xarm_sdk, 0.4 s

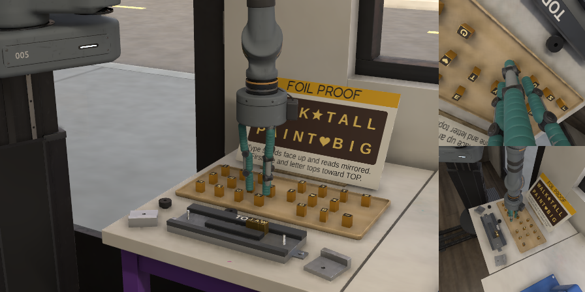R 350 380 49, 0 1 -100, 29 -96 -1, 31. Camera 1333 -431 587, -77 55 -34, 58 81 -1
arm.set_servo_cartesian([349.7, 379.8, 49.0, -179.7, -0.3, 16.9])
arm.set_gripper_position(209)

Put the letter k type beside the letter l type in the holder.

arm.set_servo_cartesian([349.9, 381.4, 32.9, -179.7, -0.3, 16.9])
